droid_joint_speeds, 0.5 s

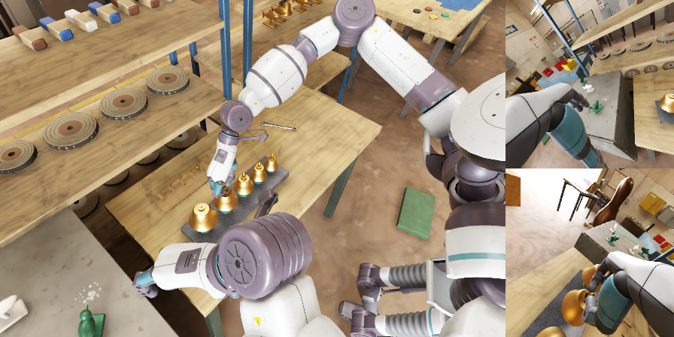R joints 142 30 -129 99 -43 31 138, 715 9 161, -1 0 -100, 18 98 0, 3, tips 24 40 133, 27 71 136, 8 55 79. L joints 108 75 -44 123 75 -102 54, 592 399 438, 0 -1 -100, -97 -24 0, 119, tips 21 14 152, 30 -130 154, 6 -130 154. Torso joints 435. Base. Camera 445 544 992, 20 -61 -77, -94 -34 3

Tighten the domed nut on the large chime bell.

[-0.44, -0.23, 0.55, -0.65, 0.14, 1.44, -1.67, 0.90, 0.000, -0.007, 0.002, -0.002, 0.017, -0.002, 0.000, -0.003, 0.026, 0.00, 0.01, 0.00, 0.01, 0.01, 0.00, 0.00, 0.00, 0.000, 0.000, 0.000, 0.000, 0.000, 0.000, 0.000, 0.000, 0.000, 0.000, 0.000, 0.000, 0.000]
